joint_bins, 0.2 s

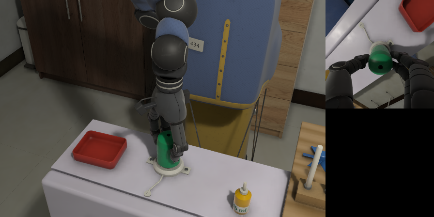R joints 147 6 -135 106 -39 46 -37, 689 45 994, 0 0 -100, -71 -70 0, 50, tips 0 -37 176, 15 35 178, -15 35 178. Torso joints 468. Camera 1391 299 1671, -75 -29 -60, -36 93 0

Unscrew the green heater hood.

135 121 116 130 147 131 55 59 128 128 128 128 128 128 128 128 128 129
